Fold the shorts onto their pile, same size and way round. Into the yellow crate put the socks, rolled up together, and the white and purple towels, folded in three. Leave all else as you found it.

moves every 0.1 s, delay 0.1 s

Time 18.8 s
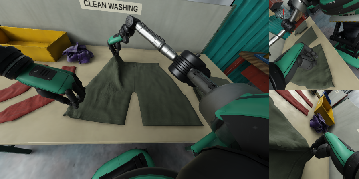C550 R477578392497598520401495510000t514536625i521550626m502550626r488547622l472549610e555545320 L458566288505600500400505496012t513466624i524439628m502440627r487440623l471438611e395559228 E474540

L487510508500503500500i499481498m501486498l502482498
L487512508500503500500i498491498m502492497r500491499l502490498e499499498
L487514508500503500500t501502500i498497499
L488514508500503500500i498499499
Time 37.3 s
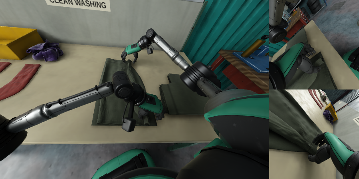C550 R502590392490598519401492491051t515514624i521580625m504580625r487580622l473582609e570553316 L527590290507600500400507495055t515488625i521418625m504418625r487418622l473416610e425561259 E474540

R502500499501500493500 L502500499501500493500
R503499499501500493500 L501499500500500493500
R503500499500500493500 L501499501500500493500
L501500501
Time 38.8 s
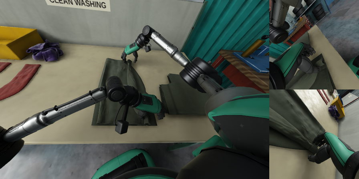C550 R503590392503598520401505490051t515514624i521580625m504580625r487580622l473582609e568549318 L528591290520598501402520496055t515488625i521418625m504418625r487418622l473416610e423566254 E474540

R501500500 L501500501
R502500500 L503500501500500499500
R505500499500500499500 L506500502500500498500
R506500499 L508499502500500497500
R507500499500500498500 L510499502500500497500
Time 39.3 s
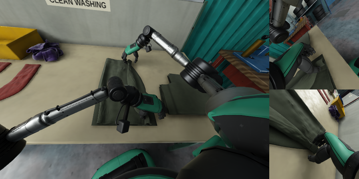C550 R505590392504598520401506490051t515514624i521580625m504580625r487580622l473582609e569549317 L530591290521598501402521495055t515488625i521418625m504418625r487418622l473416610e423567254 E474540

R508500499 L510499502500500497500
R509499499501500498500 L511500503500500496500
R509500499 L511500503500500496500
R509500499500500498500 L511500503501500496500
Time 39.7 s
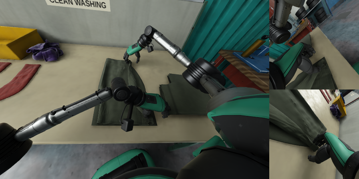C550 R508590392506598521401508490051t515514624i521580625m504580625r487580622l473582609e571549317 L535591291526597501404526495055t515488625i521418625m504418625r487418622l473416610e426568255 E474540

R509500499 L511500503501500497500
R509499499500500499500 L511500502500500498500
R510499499 L511500502
R511499499500500499500 L511499502500500499500
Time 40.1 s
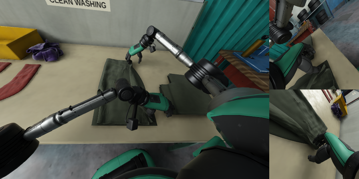C550 R512590391508598521401510490051t515514624i521580625m504580625r487580622l473582609e574549316 L539591293529596501405529496055t515488625i521418625m504418625r487418622l473416610e429570255 E474540

R511500499 L511499502
R510500499 L511499502500500498500
R511500499 L511500502
R512500499 L511500502
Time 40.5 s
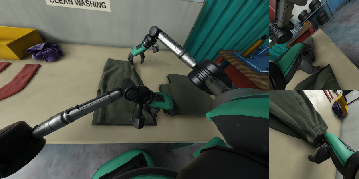C550 R516590391508597521401511490051t515514624i521580625m504580625r487580622l473582609e576549316 L544591294531595501405531496055t515488625i521418625m504418625r487418622l473416610e433570257 E474540

R512499499500500499500 L511499502501500499500
R511499499 L511499502
R512499499 L511499502500500498500e507498504
R511500499 L510500502e505495505
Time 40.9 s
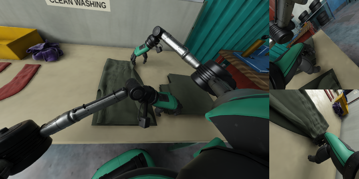C550 R521590391509597521401512490051t515514624i521580625m504580625r487580622l473582609e579549315 L548591295532595502405532496055t515488625i521418625m504418625r487418622l473416610e437570258 E474540

R510500499 L509499501e504493505
R508500500 L508499501e503493505
R507500500 L505500501e501493505
L503500500e499496503
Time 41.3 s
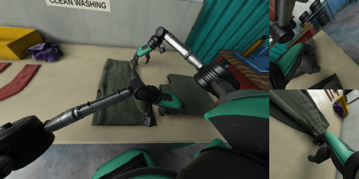C550 R525590391509597521401511490051t515514624i521580625m504580625r487580622l473582609e582549314 L552590295533594501406533496055t515488625i521418625m504418625r487418622l473416610e439568260 E474540

L501500500500500499500e499498501
hold
hold
R501494498 L497493499500499501500e495491504
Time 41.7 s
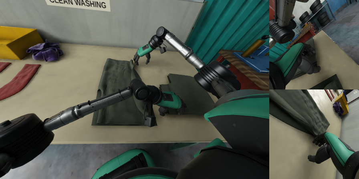C550 R525590391509597521401512490051t515514624i521580625m504580625r487580622l473582609e582549313 L552591295534594501406534496055t515488625i521418625m504418625r487418622l473416610e439566261 E474540

R503489498 L494486499500498502500e490481508
R504481497 L490478499500497502500e487477508
R505478496500500501500 L487475499500496503500
R506478494 L483475498500495503500
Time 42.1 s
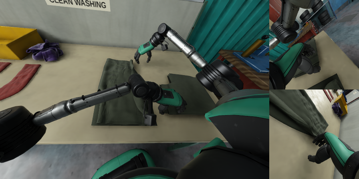C550 R527585390509597521401511490051t515514624i521580625m504580625r487580622l473582609e584548313 L549584295532595502406532493055t515488625i521418625m504418625r487418622l473416610e435561263 E474540

R506481492500500501500 L479478499500494503500
R506485491499500501500 L475483499499492503500
R505488490 L472486501499490503500
R506489489499499500500 L469489502498490503500
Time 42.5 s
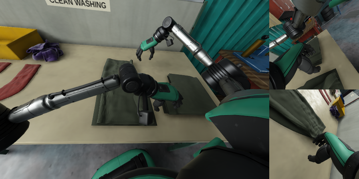C550 R529578386508598520401510490051t515514624i521580625m504580625r487580622l473582609e587546312 L540576295528596505406528483055t515488625i521418625m504418625r487418622l473416610e428555263 E474540

R506490488 L466490503499490504500
R506491487498500500500 L464491504499490504500
R505492486498500500500e511494495 L463492505499490503500e476498485
R504492486 L462493505498490503500
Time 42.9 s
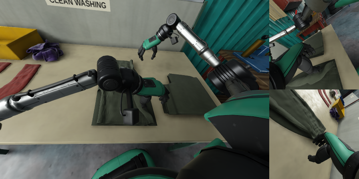C550 R531574382507598519401510489051t515514624i521580625m504580625r487580622l473582609e592545310 L526572296522597507408523469055t515488625i521418625m504418625r487418622l473416610e418552259 E474540

R504493485499499500500 L461494506499490503500
R504494484 L460494506499490503500
R504495484498499499500 L460495507499491503500
R503496484 L460495506498491503500
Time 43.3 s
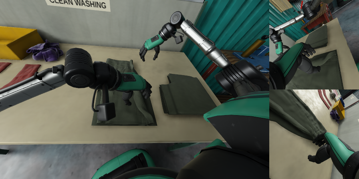C550 R533572375507598518401510488051t515514624i521580625m504580625r487580622l473582609e597543307 L510569299518598508413520456055t515488625i521418625m504418625r487418622l473416610e408551251 E474540

R503496484 L461496506499490504500
R502495484499500500500 L461496506499490504500
R501496484498499500500 L463496506498490503500
R501497484498499500500 L463497506498491503500
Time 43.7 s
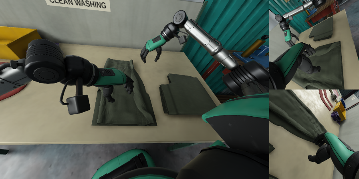C550 R534570369508598516401510488051t515514624i521580625m504580625r487580622l473582609e601541304 L493568301512599509419515444055t515488625i521418625m504418625r487418622l473416610e399548243 E474540

R500497484498499500500 L464497506498492503500
R500496483498499500500 L463497506498492502500
R499497482497499500500 L463497506497491502500e487491482
R498497482 L463497506497491503500
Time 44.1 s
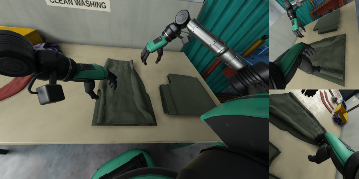C550 R534569362508599514402510486051t515514624i521580625m504580625r487580622l473582609e605540301 L478567303509599507426511434055t515488625i521418625m504418625r487418622l473416610e393546235 E474540

R497498482497500500500 L464497507498491503500
R497497482497499500500 L464498507498492503500
R497498481 L463498507497492502500
R497498480498499499500 L463498507497492502500
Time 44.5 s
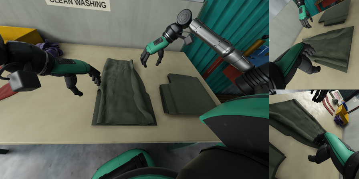C550 R533568354508599511402510484051t515514624i521580625m504580625r487580622l473582609e607539299 L463566306504600504434506425055t515488625i521418625m504418625r487418622l473416610e389543228 E474540

R496499480498499499500 L463498507498491503500
R495498482498499500500 L466499506498492503500
R496499484498500500500 L470499506498493502500
R497499487498500500500 L477499504499495501500
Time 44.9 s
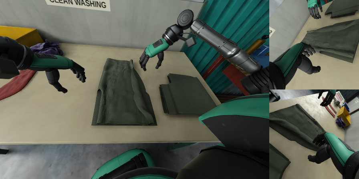C550 R531567347509599508402510483051t515514624i521580625m504580625r487580622l473582609e610537297 L448565308501600501443502418055t515488625i521418625m504418625r487418622l473416610e387541223 E474540

R497500490 L483499503499496501500
R498500494499499500500 L491500502
L497500501500499501500
hold
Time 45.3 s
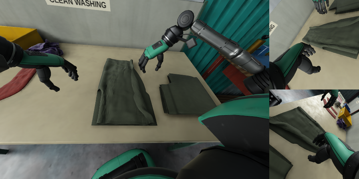C550 R530567343509599507402510482051t515514624i521580625m504580625r487580622l473582609e611536296 L442565309500600500447500415055t515488625i521418625m504418625r487418622l473416610e386540221 E474540

hold
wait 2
R495500503500501499500t500494500i500505500m500505500r500506500l500506500
R489502507499502498500t500489500i500511500m500511500r500512500l501508500
R482505510498502496500t500486500i500513500m500514500r500514500l500510499e480510519
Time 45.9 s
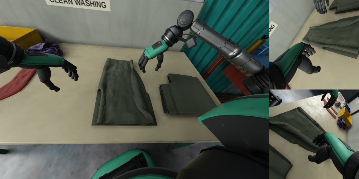C550 R530568344509599507402510483053t515513624i521581625m504581625r487581622l472583609e610537296 L442565309500600500447500415055t515488625i521418625m504418625r487418622l473416610e386540221 E474540

R478508512498502495500
R475510512498503494500l500505498
R474513512498503493500
R476515510498503493500
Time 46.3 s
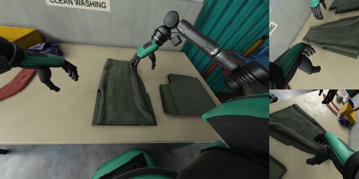C550 R522571348516599503402516486079t515500624i521593625m504594625r487594622l473592608e600542305 L442565309499600500447500415055t515488625i521418625m504418625r487418622l473416610e386540221 E474540

R479518508498504493500
R483520505499504494500l499502499
R486520503499502495500
R490521500
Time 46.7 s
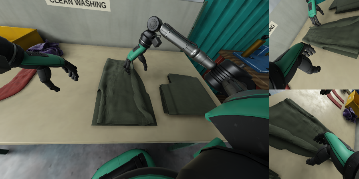C550 R513578351526597499404525490080t515499624i521594625m504595625r487594622l473594607e589546311 L442565309500600500447500415055t515488625i521418625m504418625r487418622l473416610e386540221 E474540

R493522499
R496519499
R497513500
R499507500
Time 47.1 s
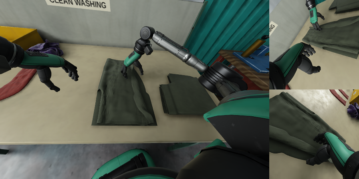C550 R510586351528596498404528490080t515499624i521594625m504595625r487594622l473592608e586549312 L442565309500600500447500415055t515488625i521418625m504418625r487418622l473416610e386540221 E474540

hold
R500500500500501500500
hold
hold
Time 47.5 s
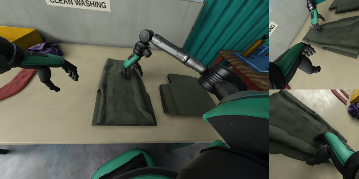C550 R510588352528596498404528491080t515499624i521594625m504595625r487594622l473592608e586550312 L442565309500600500447500415055t515488625i521418625m504418625r487418622l473416610e386540221 E474540

R500502500
R500504500
hold
hold
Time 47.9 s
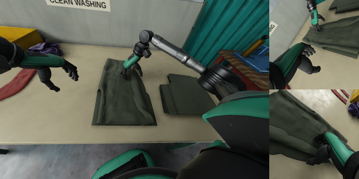C550 R509589352528596498404528491080t515499624i521594625m504595625r487594622l473592608e586550311 L442565309500600500447500415055t515488625i521418625m504418625r487418622l473416610e386540221 E474540

R500500499
hold
hold
R500501500
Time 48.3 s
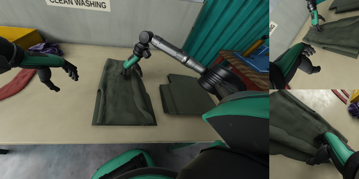C550 R509590351528596498404528491080t515499624i521594625m504595625r487594622l473592608e586550311 L442565309500600500447500415055t515488625i521418625m504418625r487418622l473416610e386540221 E474540

R500503500
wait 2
Ri501501500
R501501500
hold
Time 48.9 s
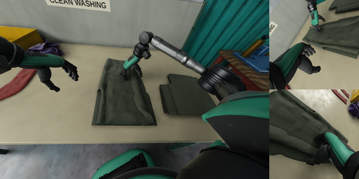C550 R509590352528596498404527491080t515499624i521594625m504594625r487594622l473592608e586550311 L442565309500600500447500415055t515488625i521418625m504418625r487418622l473416610e386540221 E474540

R500503500m501500501
R500504500i500501500
hold
hold
R503501499
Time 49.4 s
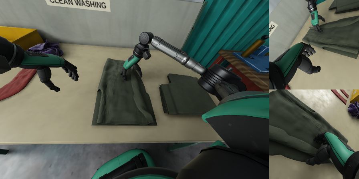C550 R509591352527596498404527491080t515499624i521594625m504593625r487594622l473592608e586550311 L442565309500600500447500415055t515488625i521418625m504418625r487418622l473416610e386541221 E474540

R505499500i500502500m500502501
R507498500
R510498500
R513499499i500499500m500499500
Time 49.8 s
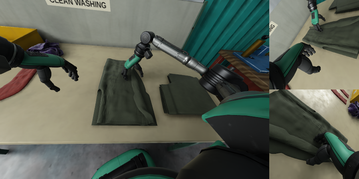C550 R511590352527596498404527491082t515499624i521596625m504596626r487595622l473592608e587550311 L442565309500600500447500415055t515488625i521418625m504418625r487418622l473416610e386540221 E474540

R516499499
R517499498m500498499
R518500498
R517500497
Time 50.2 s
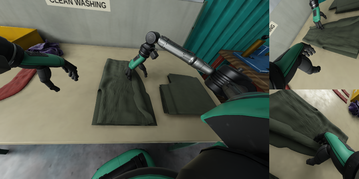C550 R517590351528596498404527491081t515499624i521595625m504595625r487595622l473592608e592549309 L442565309500600500447500415055t515488625i521418625m504418625r487418622l473416610e386540221 E474540

R517500496
R517499496
R517500496
R517500496
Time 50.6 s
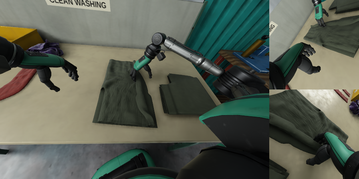C550 R524590350528596498404527491081t515499624i521595625m504595625r487595622l473592608e598547305 L442565309500600500447500415055t515488625i521418625m504418625r487418622l473416610e386540221 E474540

R516500495m500499500
R516500494i500499500
R515500494
R515500494
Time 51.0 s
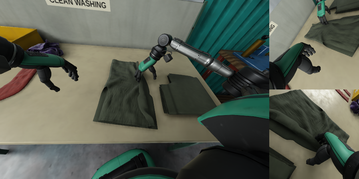C550 R531590348528596498404527491081t515499624i521594625m504595625r487595622l473593608e603545302 L442565309500600500447500415055t515488625i521418625m504418625r487418622l473416610e386540221 E474540

R513500494
R510500495
R507500496
R504500498
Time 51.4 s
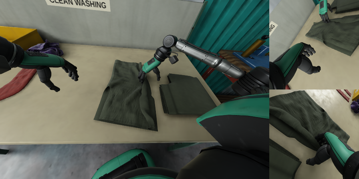C550 R535590346528596498404528491080t515499624i521594625m504594625r487595622l473593608e607542298 L442565309500600500447500415055t515488625i521418625m504418625r487418622l473416610e386540221 E474540

R502500499
Rm499499501
hold
L501499500t500503500i500497500m500497500r500497500l500497500
L506499503500499500500t500507500i500493500m500493500r500492500l500494499
L511500506500497500500m500493500r500493500
